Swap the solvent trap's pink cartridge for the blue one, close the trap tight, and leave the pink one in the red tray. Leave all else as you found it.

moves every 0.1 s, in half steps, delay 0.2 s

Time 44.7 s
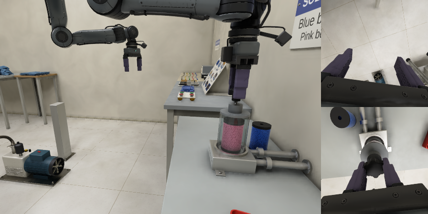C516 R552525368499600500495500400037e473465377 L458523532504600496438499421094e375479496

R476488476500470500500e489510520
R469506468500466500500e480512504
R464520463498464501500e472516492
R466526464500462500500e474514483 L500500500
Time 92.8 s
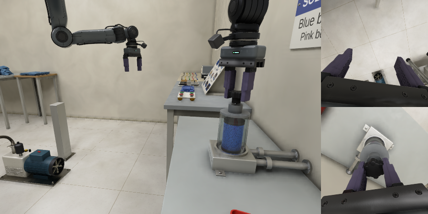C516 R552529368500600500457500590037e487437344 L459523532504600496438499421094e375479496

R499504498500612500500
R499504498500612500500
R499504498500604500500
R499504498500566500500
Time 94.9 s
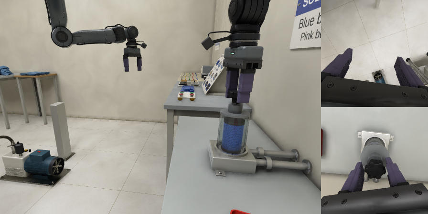C516 R552529368500600500466500594049e487437345 L458523532504600496438499421094e375479496

R500500500500394500500
R500500500500394500500
R500500500500394500500
R501500502500394500500
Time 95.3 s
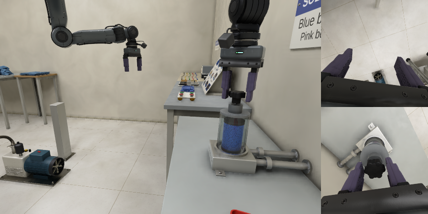C516 R552529368500600500409500541049e489434344 L458523532504600496438499421094e375479496

R500500500500394500500
R500500500500394500500
R500500500502396499500
R500500500502394499500
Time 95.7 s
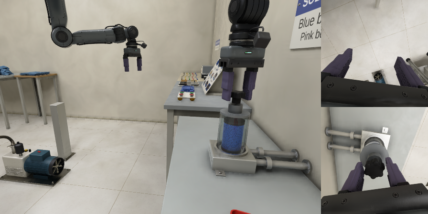C516 R552529368500600500407500462049e490431343 L458523532504600496438499421094e375479496

R499500498500394500500
R500500500500394500500
R501500502500394500500
R500500500500394500500
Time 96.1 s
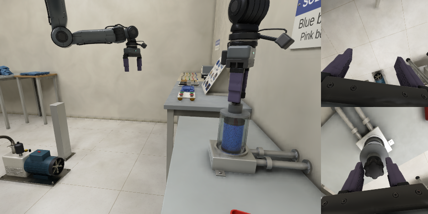C516 R552529368500600500463500407049e492428343 L458523532504600496438499421094e375479496

R500500500500394500500
R499500498500394500500
R502498499502396499500
R502500499500396500500
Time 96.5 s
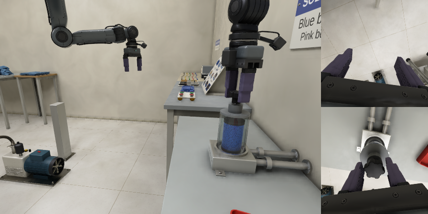C516 R552529368500600500541500409049e493425343 L458523532504600496438499421094e375479496

R500500500500394500500
R499500502500400500471
R500500500500438500500
R500500500500478500500
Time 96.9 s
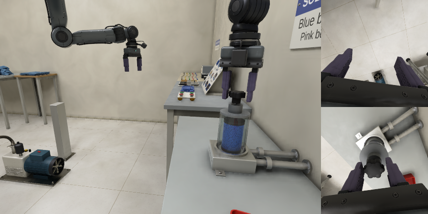C516 R552529368500600500594500465049e494422343 L458523532504600496438499421094e375479496

R500500500500496500500
hold
hold
R500500500500508500500
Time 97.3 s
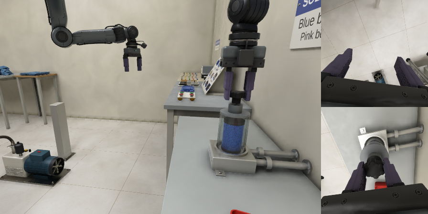C516 R552529368500600500599500484037e495422343 L458523532504600496438499421094e375479496

R500500500500546500500
R500500500500588500500
R500500500500606500500
R500500500500608500500
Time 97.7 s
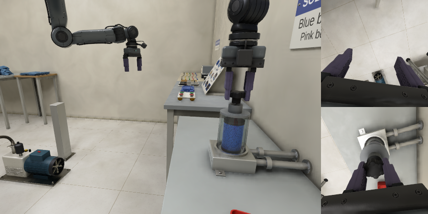C516 R552529368500600500592500461037e494423343 L458523532504600496438499421094e375479496

R500500500500610500500
R500500500500610500500
R500500500500610500500
R500500500500610500500
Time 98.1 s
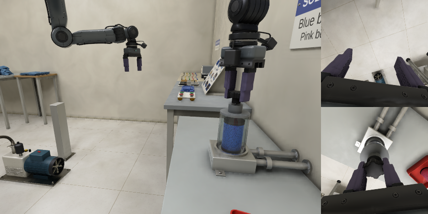C516 R552529368500600500533500406037e493426342 L458523532504600496438499421094e375479496

R500500500500610500500
R500500500500610500500
R500500500500610500500
R500500500500610500500
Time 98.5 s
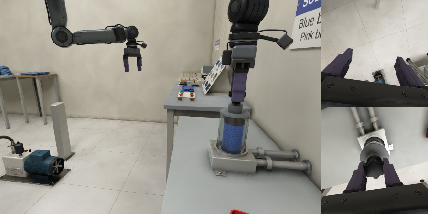C516 R552529368500600500453500412037e491429343 L458523532504600496438499421094e375479496

R500500500500608500500
R499500498500610500500
R499500498500610500500
R499500498500610500500
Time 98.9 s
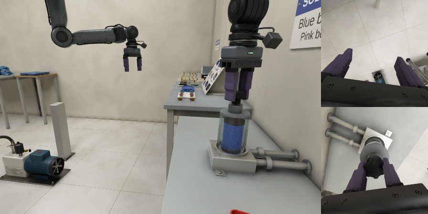C516 R552529368500600500403500475037e489433343 L458523532504600496438499421094e375479496

R500500500501610502500
R500500500501610502500
R500500500500608500500
R499500498500610500500
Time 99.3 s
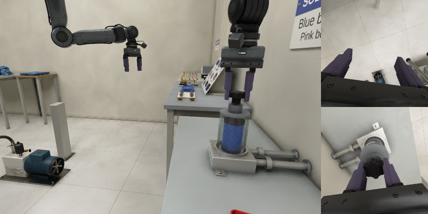C516 R552529368500600500416500555037e488436344 L458523532504600496438499421094e375479496

R499500498501610502500
R500500500501610502500
R500500500500608500500
R500500500500610500500
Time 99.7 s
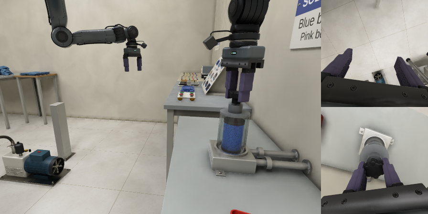C516 R552529368500600500484500599037e486440346 L458523532504600496438499421094e375479496

R500500500500610500500
R500500500500602500500
R500500500500564500500
hold
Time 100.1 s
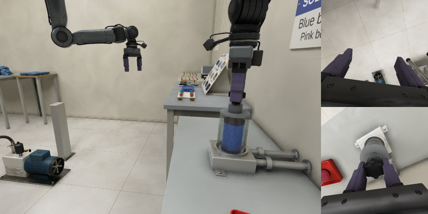C516 R552529368500600500562500579037e485443348 L458523532504600496438499421094e375479496

hold
R500500500500500500500
R500500500500500500512
hold
hold
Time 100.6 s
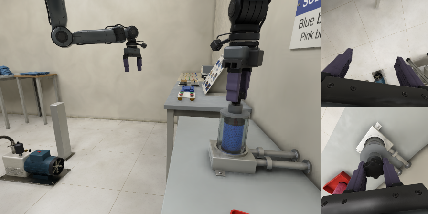C516 R552529368500600500575500566037e484444348 L458523532504600496438499421094e375479496

hold
hold
hold
R500500500500492500500
R500500500500454500500
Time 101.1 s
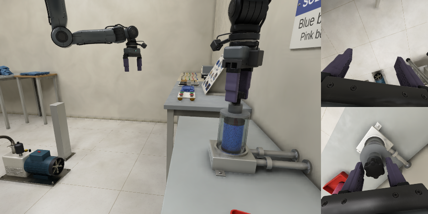C516 R552529368500600500575500566049e484444348 L458523532504600496438499421094e375479496

R500500500500414500500
R500500500500398500500
R500500500500396500500
R500500500500394500500
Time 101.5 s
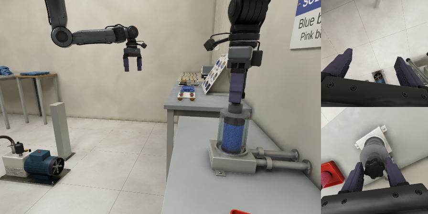C516 R552529368500600500531500595049e485441346 L458523532504600496438499421094e375479496

R499498498500394500500
R500500500501394502500
R502500499501394502500
R500500500500394500500
